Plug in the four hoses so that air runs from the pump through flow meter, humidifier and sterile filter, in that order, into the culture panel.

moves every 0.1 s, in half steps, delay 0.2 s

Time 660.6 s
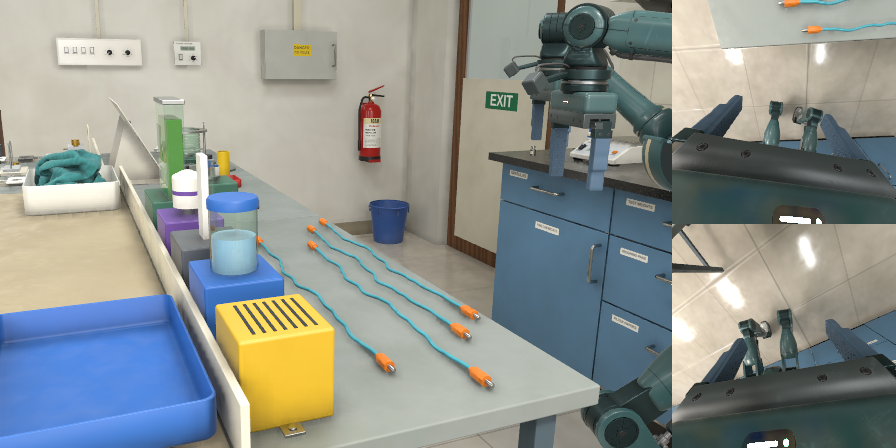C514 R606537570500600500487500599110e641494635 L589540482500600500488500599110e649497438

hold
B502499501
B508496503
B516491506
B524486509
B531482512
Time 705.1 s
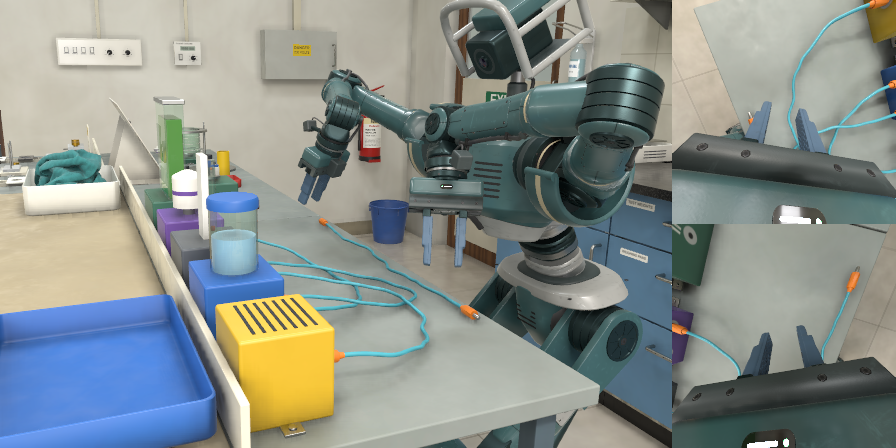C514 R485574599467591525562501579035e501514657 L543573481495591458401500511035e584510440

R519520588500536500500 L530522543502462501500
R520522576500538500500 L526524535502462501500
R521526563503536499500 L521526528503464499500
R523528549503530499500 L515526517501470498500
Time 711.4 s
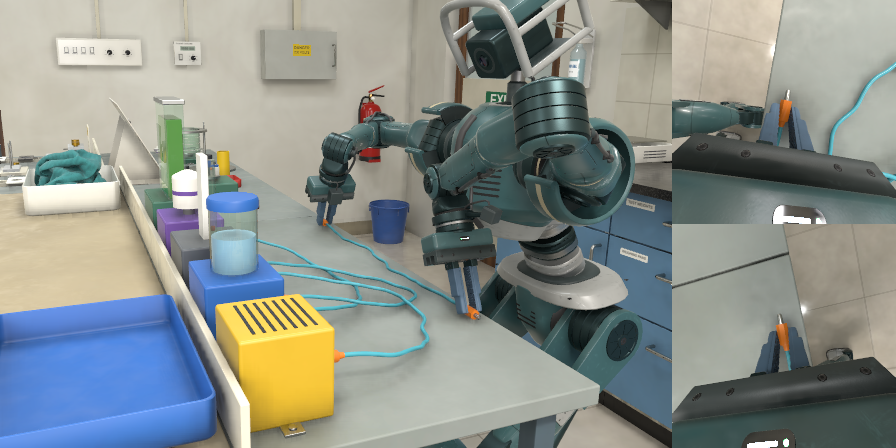C514 R491594636484591539592500539014e527541685 L555595490516591461407500463014e566513446

R493452497e494300458 L498454504
R488412493507482499500 L492424508499508502500
R474366478511462500500 L485408515501522503500
R460326457513440505500 L475404522501530503500
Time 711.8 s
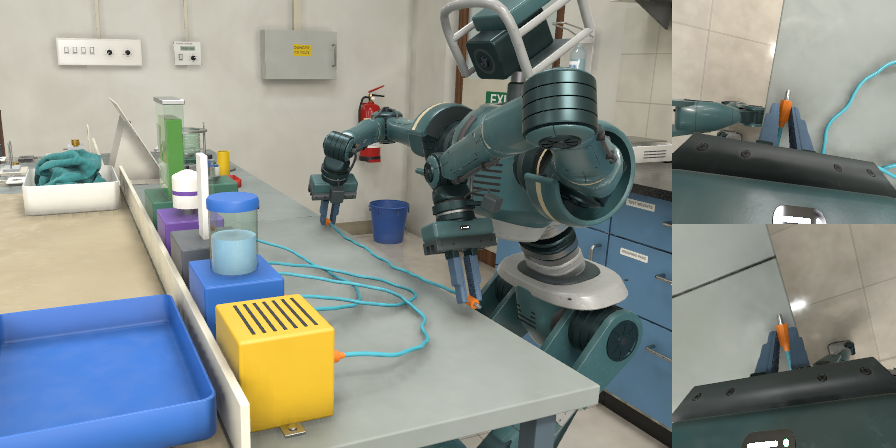C514 R494596639488593535595501531014e532539687 L555588490515591461407500464014e568511446

R449306440513424505500 L464406528500534504500e516450524
R444308427512416503500 L450412537502536505500e502454531
R443326424508416501500 L439422546502536505500e488464534
R446364434504426500500 L431434549502536505500e473474539
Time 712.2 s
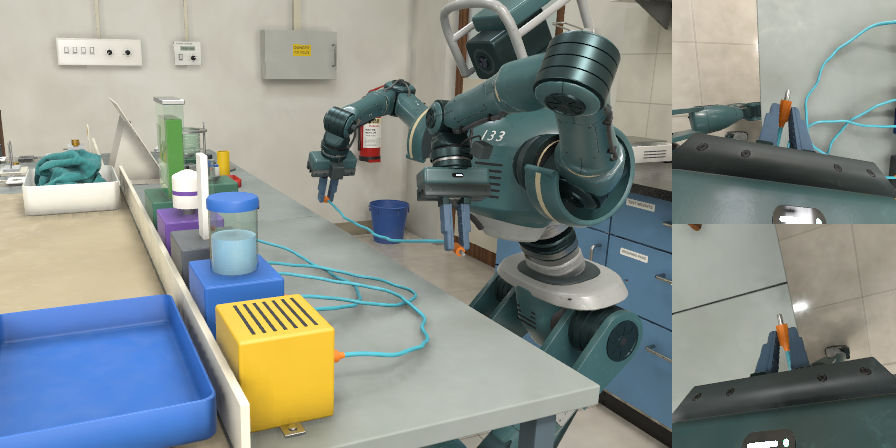C514 R489574639479591535587501550014e539514684 L547566497501592460401496489014e574498451

R452416458502448501500 L425446555502536505500e465480542
R453450473499462502500 L419454559502534505500e459484546
R452464475499466502500 L416464560502532505500
R451472473500466500500 L413474561502532505500
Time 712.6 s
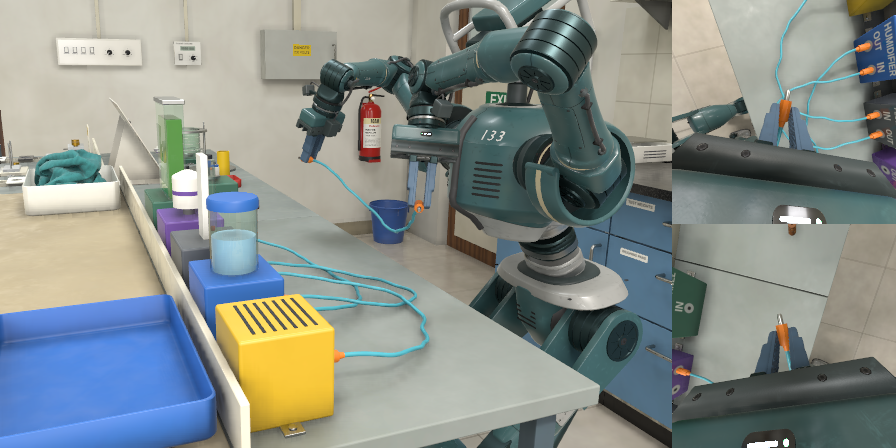C514 R479553628466591525558500582014e537505678 L530553509488592463401493516014e566493460

R449480472500466500500 L411484562502534505500
R449490472500468500500 L411492562502534505500
R449498472499468502500 L411498562502532505500
R449506472499468502500 L409506561504532506500e456514549
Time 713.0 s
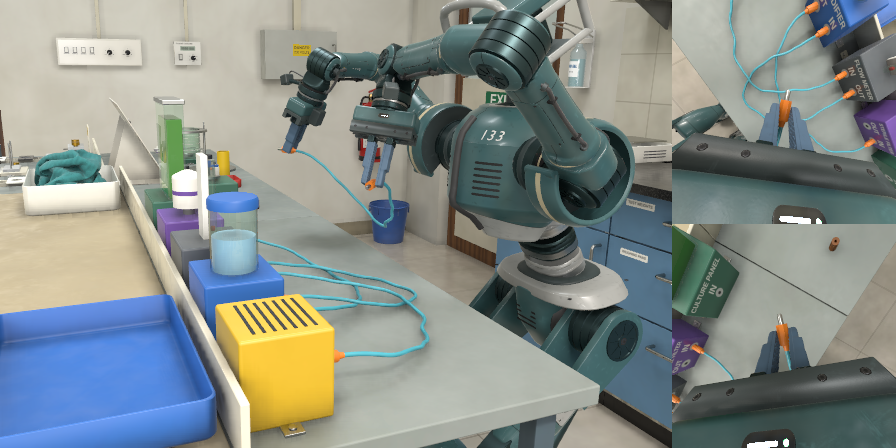C514 R468549621461591516535499594014e532502675 L511549522476592469409490540014e555494471

R447514471498468499500 L407514561504532506500
R447520471500468500500 L409522557501532507500
R446528473499468502500 L411530558501532507500
R448536474499466502500 L414538555502534505500
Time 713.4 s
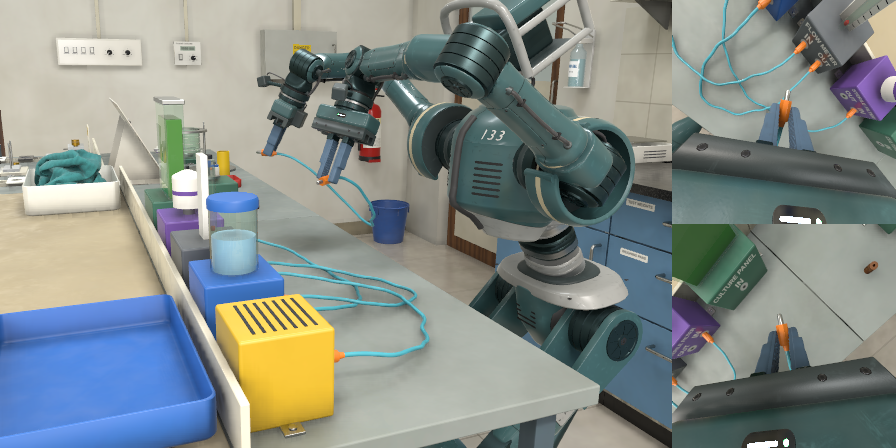C514 R458551615459591506515500599014e527501672 L493550533468592476419487558014e547497478

R448544474500466500500 L415546553504534506500
R449552472500466500500 L415554547504534506500
R452562475499466502500 L421562543502534505500
R453572478499464502500 L427572539502536505500
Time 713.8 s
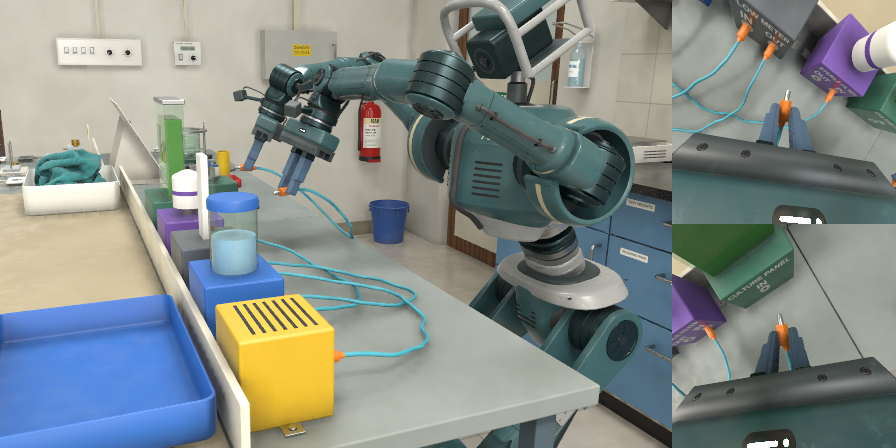C514 R446560609459591496489499599014e520503669 L474559545460591487437483576014e538506488

R458580480500464500500 L435580531503536508500
R464582483500474500500 L448580521502526505500
R473574487500488500500 L462576512501512503500
R483556493 L475558507
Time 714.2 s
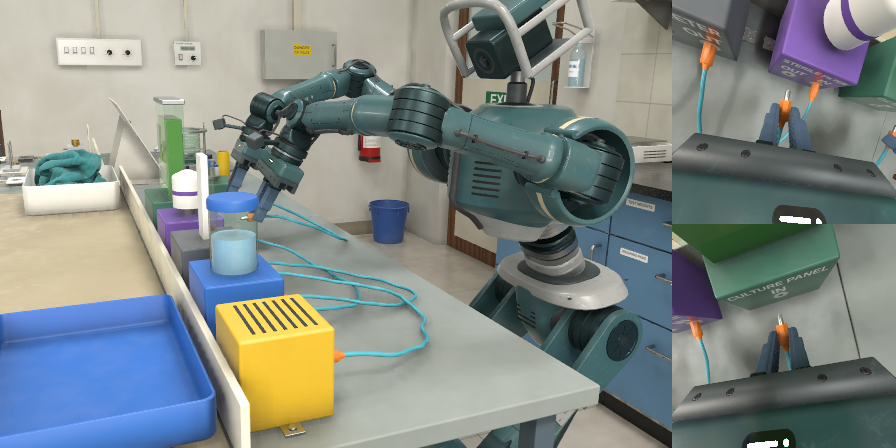C514 R436578603461591484462500593014e509509664 L458576553454589500460480590014e530521495

R491534496 L488536502
R496516498 L496516500
hold
hold
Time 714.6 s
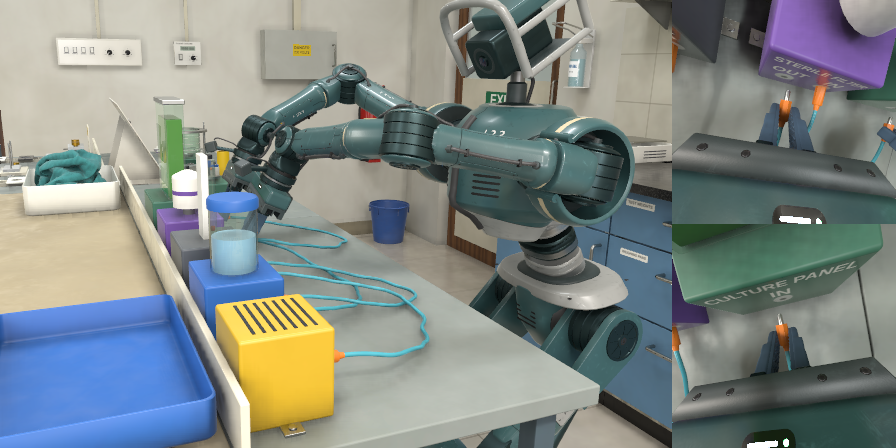C514 R434587602461591484461500592014e506510661 L454585554454589501462479590014e528526497

hold
R500500500
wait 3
R492500503 L497502492
R484502506 L494504484
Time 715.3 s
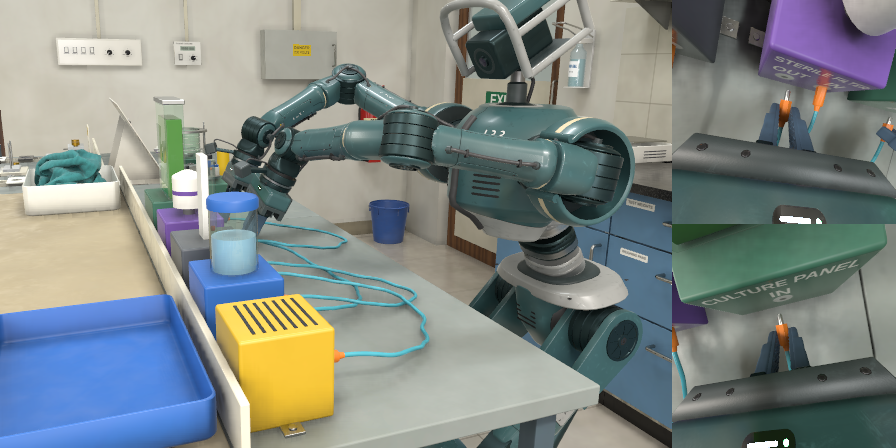C514 R433587602461591484461500592014e505510660 L454585554454589501462479590014e528527497

R481502505 L491506485
R482502501 L489504489
R483500495 L487502490
R482498492 L482500490
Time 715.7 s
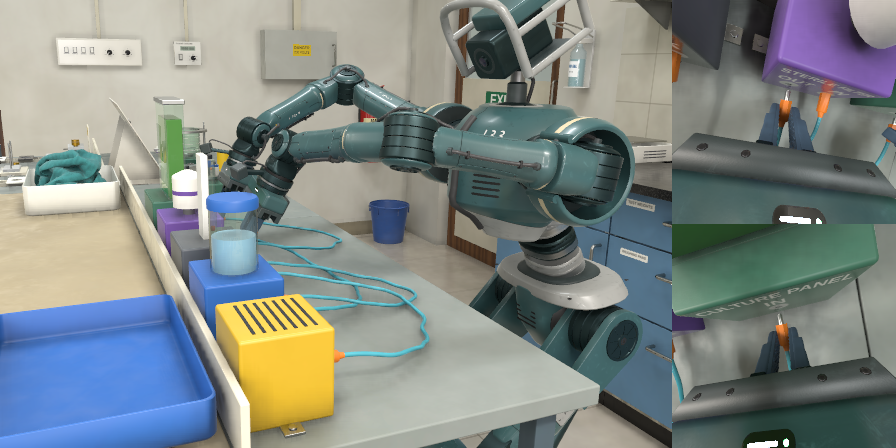C514 R430588603462591484461500592014e504511659 L452586551454589501462479590014e528527496

R478498491 L480500491
R475498492499500502500 L474500489
R468498489 L465500485
R464498487 L459500483
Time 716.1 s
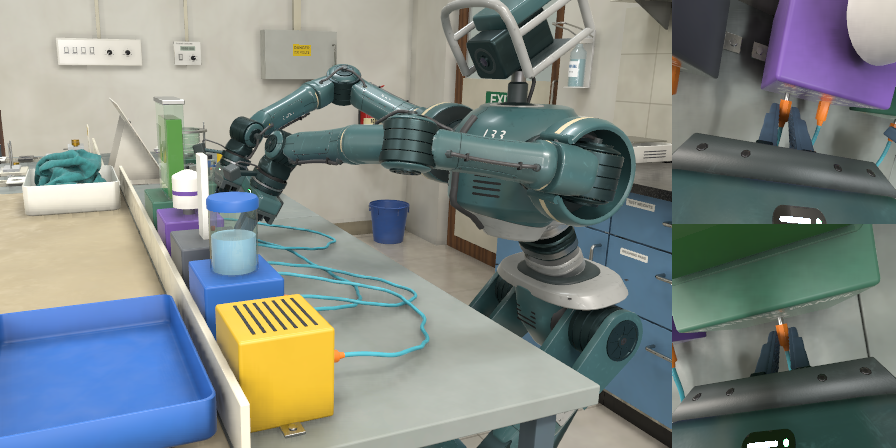C514 R427588602462591484461500592014e501511655 L449586550455589501462479590014e528529497

R462498486 L458502482
R461500486 L454502481
R461500486
R470500489 L463502484
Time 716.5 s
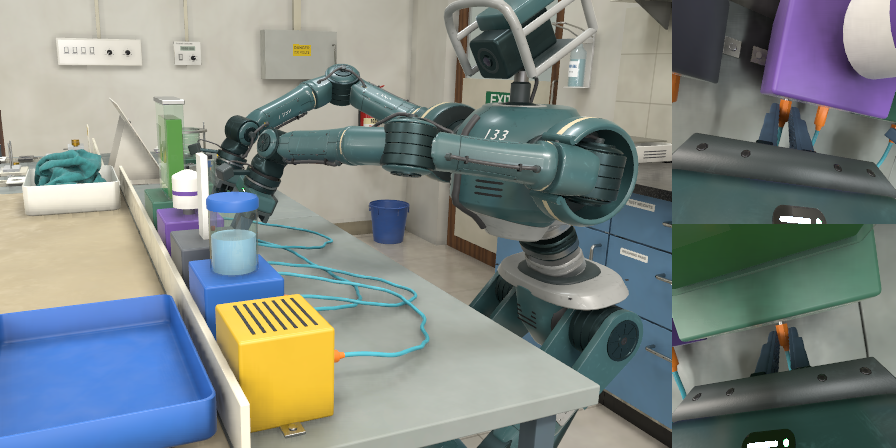C514 R425588601464592485461500592015e499511653 L448586549457590502462480590015e527531500

R480500491 L476502490
R491500496 L487502495
R498500499 L497500497
R502500501 L503500499
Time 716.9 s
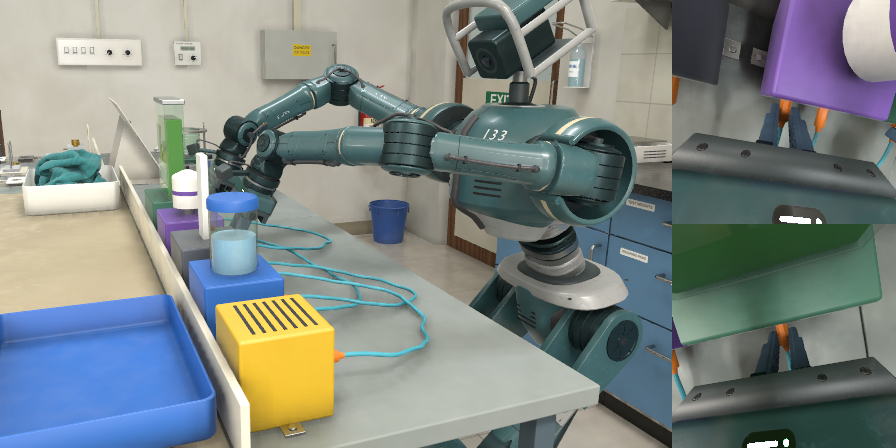C514 R425588601463592485461500592014e500511654 L448586549456590501462480590014e528530498

R503500499 L503500499
L503500499
hold
hold
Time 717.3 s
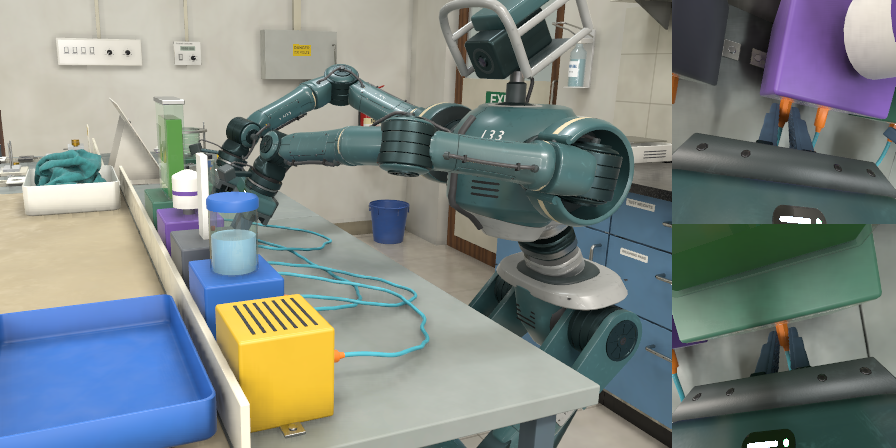C514 R425588601462591484461500592014e501511655 L448586549454589502462479590014e528529497

R503500499499500502521 L504500500498500499521
L504500500
hold
hold
hold
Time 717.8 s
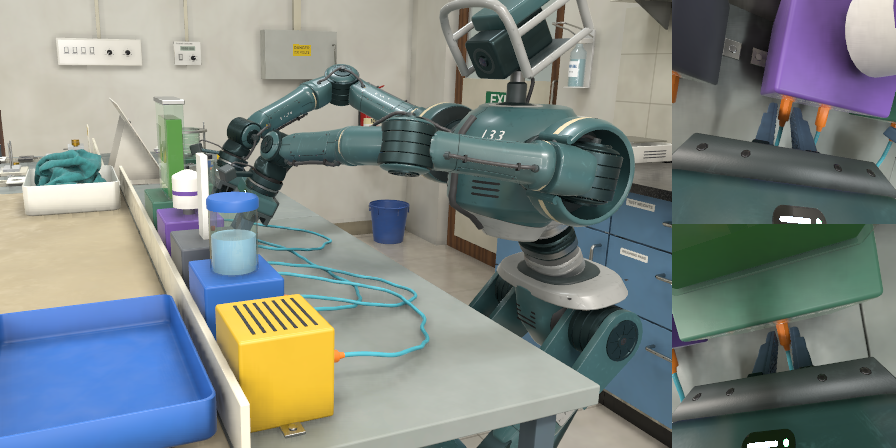C514 R426588601461591484461500592028e501511655 L448586549454589501462479590029e528529497

hold
R507488503 L506488500
R518466508 L519466501
R531444513 L533444503
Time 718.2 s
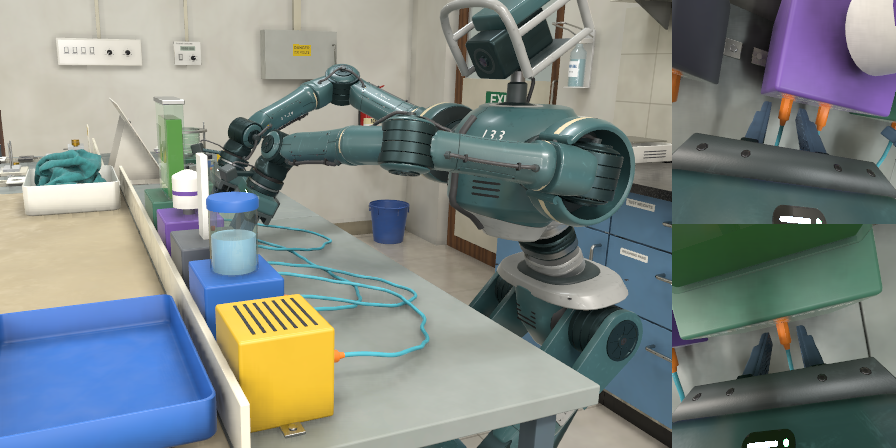C514 R426587601461591484461500592035e502511656 L449586549454589501462479590035e528529497

R542430518e541494541 L545430506
R549426518499500497500 L553426509
R554428521 L557428513
R558434522 L560432517
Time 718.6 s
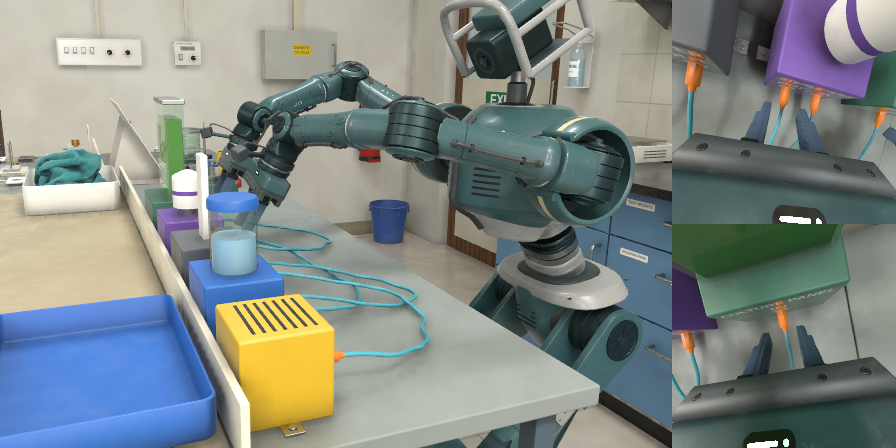C514 R433574604461590483461500592035e510509665 L457573550454589501462479590035e531519492

R562438524 L561436521e522450494
R558446522 L556444521502500501500
R547460518 L544460519
R530476511 L528476512
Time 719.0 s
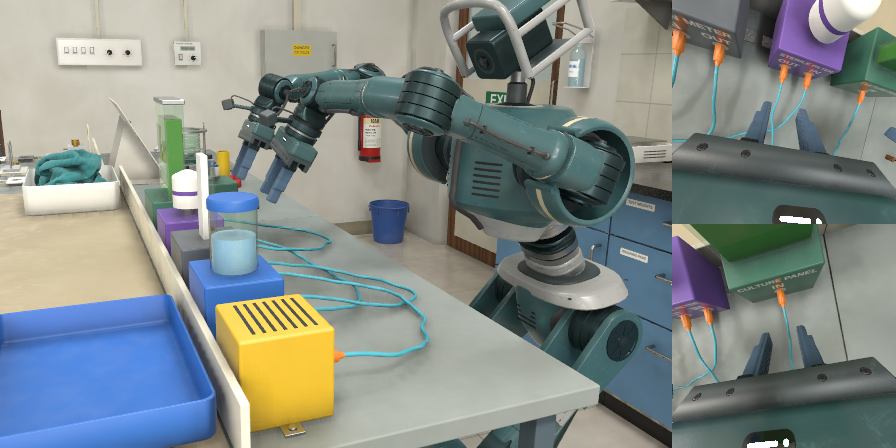C514 R446560610461590483461500592035e520512674 L470558554453589501462479590035e536508490

R513490505 L511490505
hold
hold
hold
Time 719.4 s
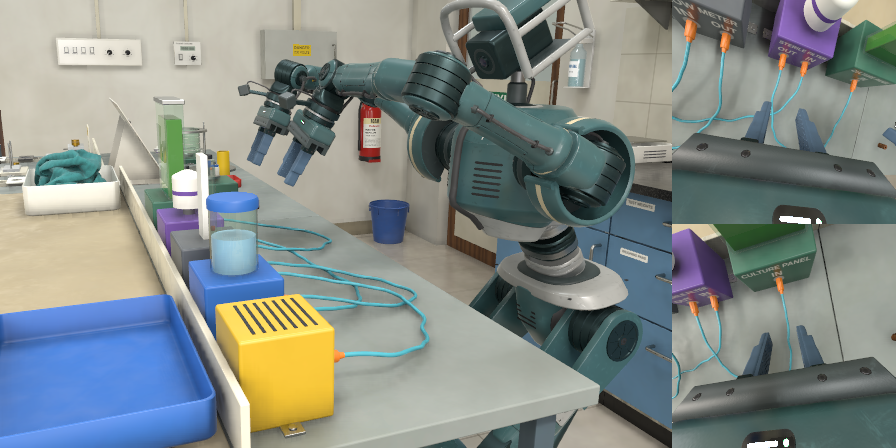C514 R451555612461590483461500592035e523513677 L475554556453588501462479590035e537506490

hold
hold
hold
hold
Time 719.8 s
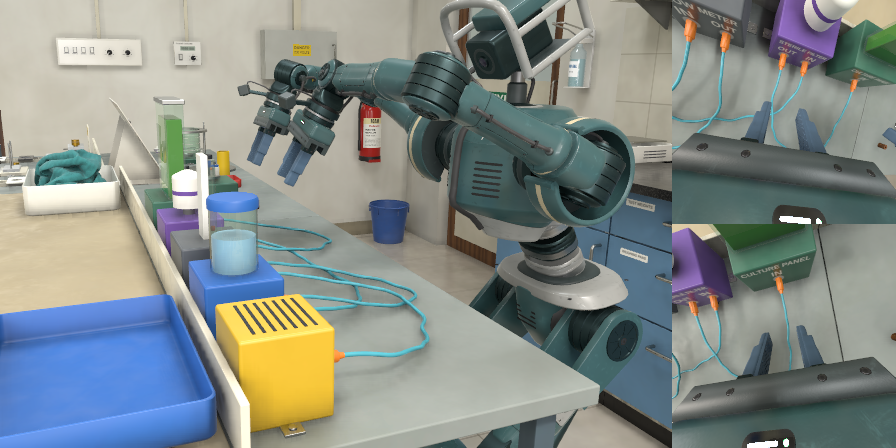C514 R451555612461591484461500592035e523513676 L475554556453589501462479590035e537506490

hold
hold
hold
hold
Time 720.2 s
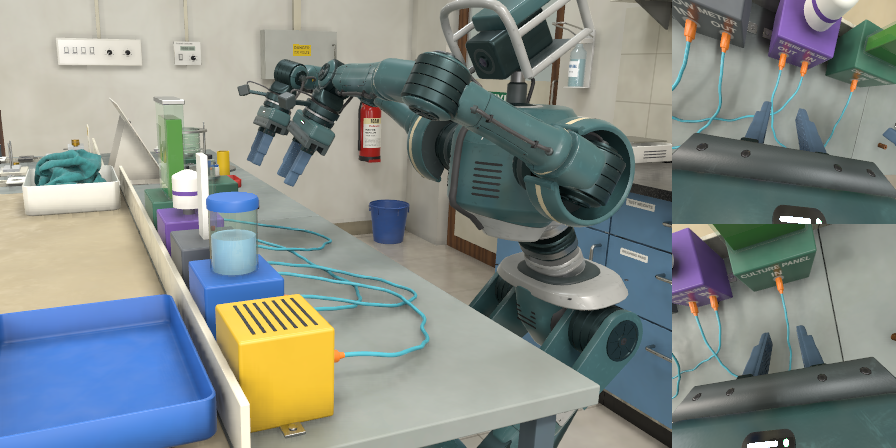C514 R451555612461591484461500592035e523513676 L475554556453589501462479590035e537506490

done
